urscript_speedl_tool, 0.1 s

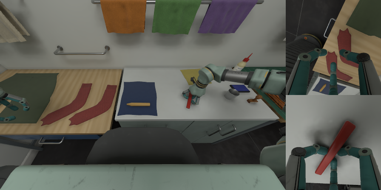R 338 552 391, 0 100 0, 90 0 -43, 25, tips 0 -24 132, 16 10 132, -16 11 132. L -547 369 200, 1 100 1, -85 0 53, 39, tips 0 27 147, 24 -14 147, -24 -14 147. Base. Head 0 52. Camera 970, 0 79 62, 100 0 0

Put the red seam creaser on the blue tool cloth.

speedl(in_tool([0.000, 0.000, 0.000, 0.00, 0.00, 0.00]), a=5) # right
rq_move(236) # right
set_thumb([0.000, 0.000, 0.000]) # right
set_index([0.000, 0.000, 0.000]) # right
set_middle([0.000, 0.000, 0.000]) # right
speedl(in_tool([0.000, 0.000, 0.000, 0.00, 0.00, 0.00]), a=5) # left
rq_move(184) # left
set_thumb([0.000, 0.000, 0.000]) # left
set_index([0.000, 0.000, 0.000]) # left
set_middle([0.000, 0.000, 0.000]) # left
set_base([0.000, 0.000, 0.00])
set_head([0.00, 0.00])
